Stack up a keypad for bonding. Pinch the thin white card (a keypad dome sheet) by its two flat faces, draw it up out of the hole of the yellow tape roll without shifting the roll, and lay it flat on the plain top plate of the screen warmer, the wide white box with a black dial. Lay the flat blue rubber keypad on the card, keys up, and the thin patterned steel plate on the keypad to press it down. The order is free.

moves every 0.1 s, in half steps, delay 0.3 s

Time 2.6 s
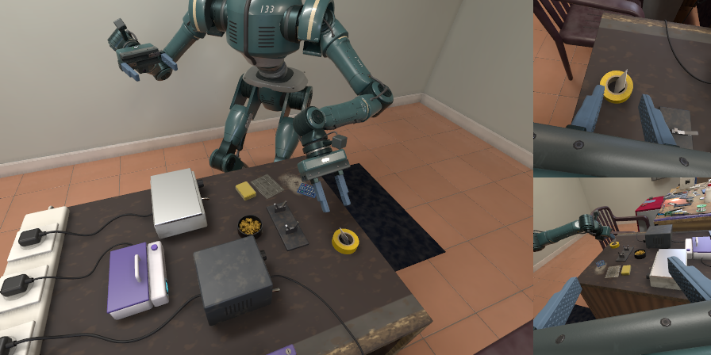C542 R423576450570518431430500428110e387609549 L547619360532566433407511465044e585591447

L502504498
L511514488498498502500
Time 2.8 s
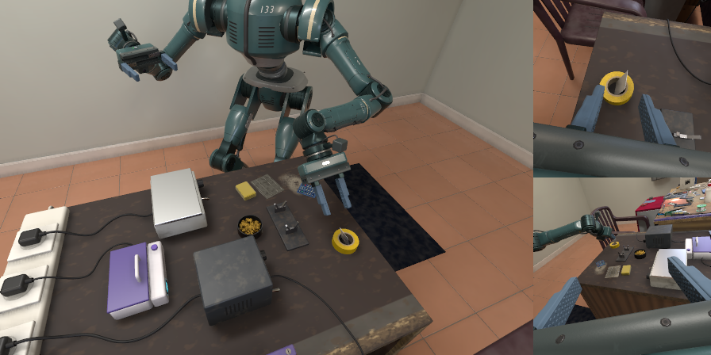C542 R423576450570518431430500428110e387609549 L547619359533567433407510465044e584591446

L517524479499496504500
L521530475499496504500
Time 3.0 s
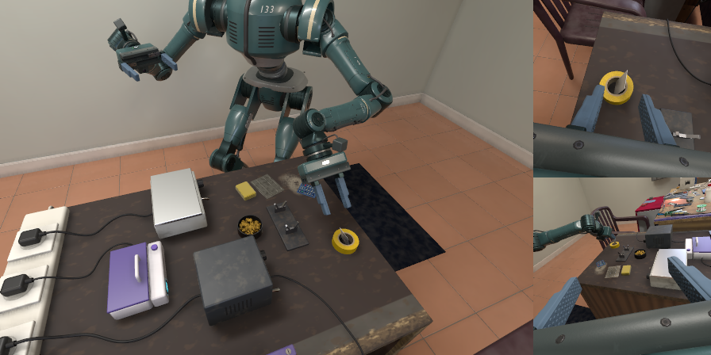C542 R423576450570518431430500428110e387609549 L547619359533567433407510465044e584591446

L519530473
L515526474
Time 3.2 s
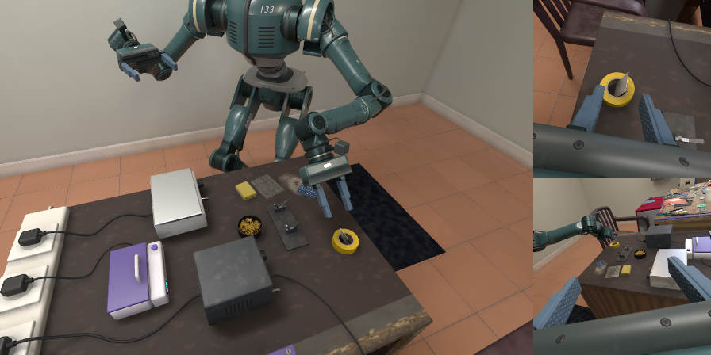C542 R423576450570518431430500428110e387609549 L549621358533567433407509464044e584591446

L509520479
L504512487
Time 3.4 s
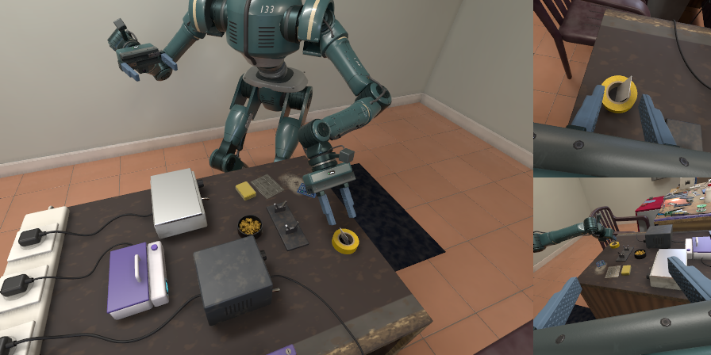C542 R423576450570518431430500428110e387609549 L551625355533567433408508463044e584592446

L501504496
hold
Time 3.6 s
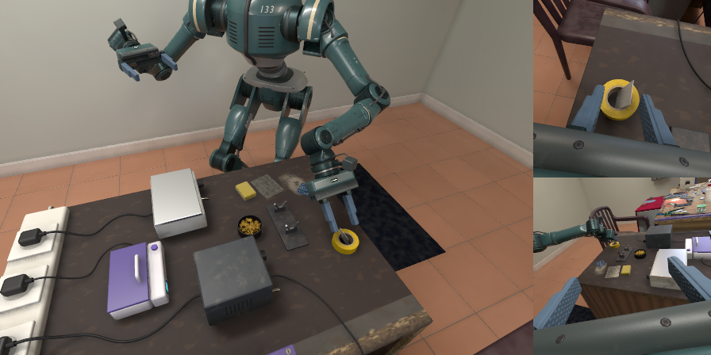C542 R423576450570518431430500428110e387609549 L552627352533567433408508463044e583592446

hold
L500500502500500500460
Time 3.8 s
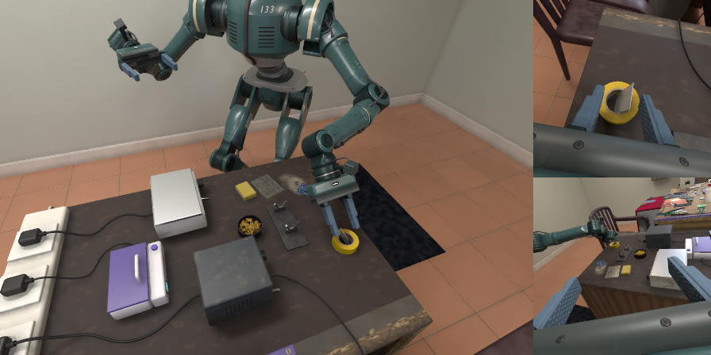C542 R423576450570518431430500428110e387609549 L553628351533567433408508463044e582592445

L500500500500500500460
L502500500500500500460
L500500500500500500466
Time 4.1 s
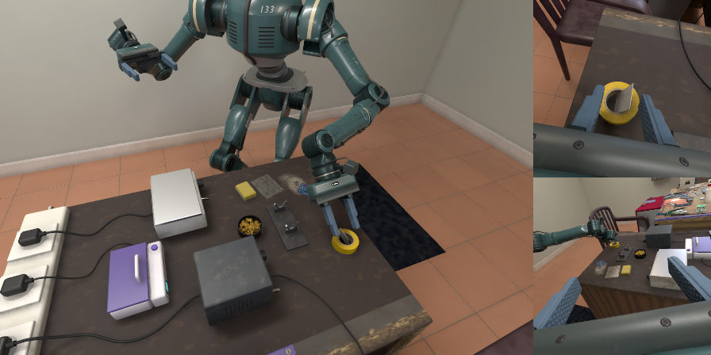C542 R423576450570518431430500428110e387609549 L553628351532567433408507463044e582592446

hold
hold
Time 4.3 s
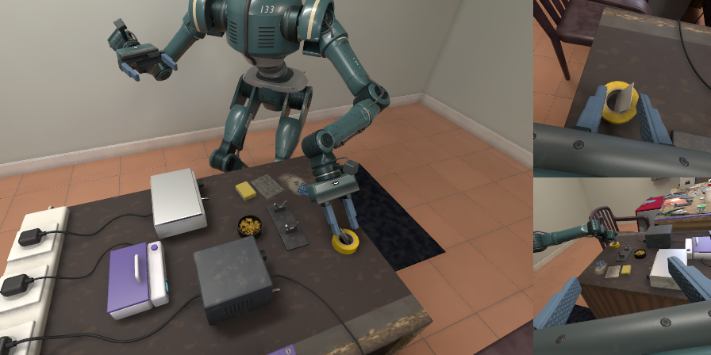C542 R423576450570518431430500428110e387609549 L553628351532567433408507463029e582592446

hold
L500502500
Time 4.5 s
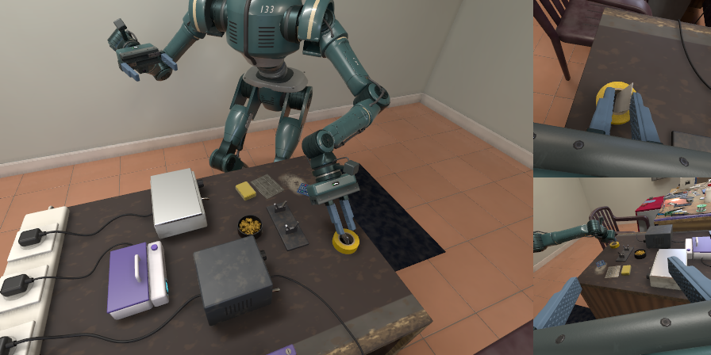C542 R423576450570518431430500428110e387609549 L553628351532567433408507463016e582592446

hold
hold
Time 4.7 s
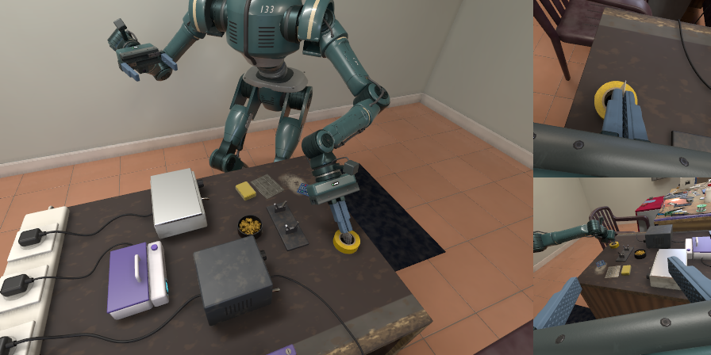C542 R423576450570518431430500428110e387609549 L553628351533567433408507463000e582592446

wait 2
L500490500e505488495
L500476500e509478493
L500460498e509472491
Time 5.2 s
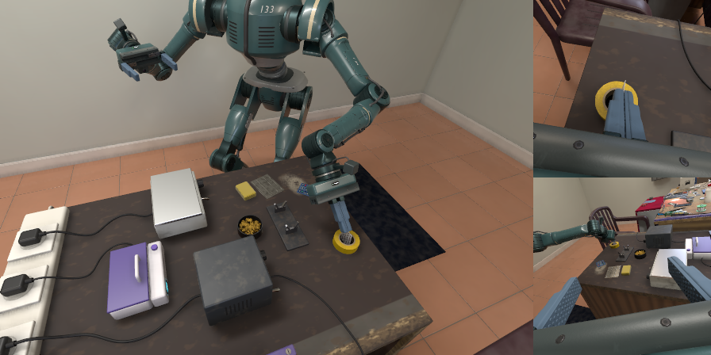C542 R423576450570518431430500428110e387609549 L553628351532567433408507463000e582592446

L498458498e505478491
L498460498e503482492
